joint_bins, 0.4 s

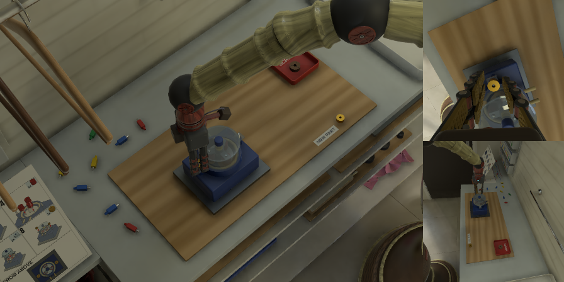R joints -36 47 25 60 0 46 -26, 628 431 149, 1 1 -100, 88 -48 1, 32. Torso joints 327. Camera -20 999 1563, 39 -38 -84, -76 -64 -7

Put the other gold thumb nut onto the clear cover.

128 126 129 130 128 127 128 63 128
